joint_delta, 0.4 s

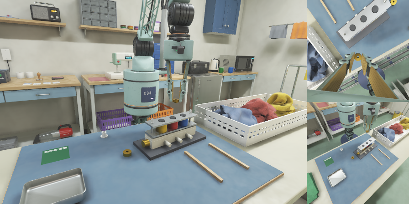R joints 12 33 123 2 23 -154, 645 -129 163, 2 1 -100, -64 -77 -2, 27. Torso joints 161. Base. Camera 1239 -587 354, -83 47 -29, 49 87 3

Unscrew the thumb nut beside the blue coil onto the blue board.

R500571515499423395497 B500500500
